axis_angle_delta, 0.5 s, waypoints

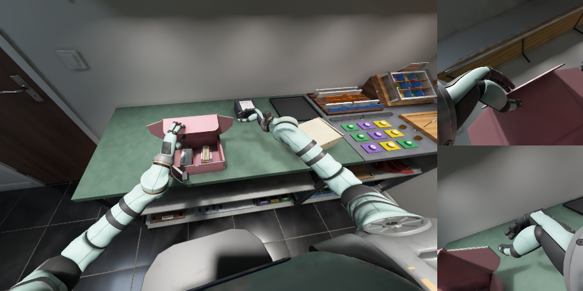R 562 -235 185, 43 82 -38, 88 -47 0, 22, tips 13 22 104, 18 57 105, 4 56 105. L 502 12 205, 79 -50 -34, -38 4 -93, 26, tips 13 -21 104, 18 -59 105, 4 -60 104. Base. Head -14 47. Camera 98 -21 592, 62 -16 -77, -24 -97 1

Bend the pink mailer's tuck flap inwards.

right position: 0.0 0.0 0.0; rotation: -0.91 -0.22 -0.36 0.1; gripper: 2.2; thumb: 0.0 0.0 0.0; index: 0.0 0.0 0.0; middle: 0.0 0.0 0.0
left position: -1.7 6.6 0.0; rotation: -0.39 0.91 -0.12 18.5; gripper: 1.9; thumb: 0.0 -0.6 -0.1; index: 0.0 0.3 0.0; middle: -0.1 -0.1 0.1
base: 0.0 0.0 0.0
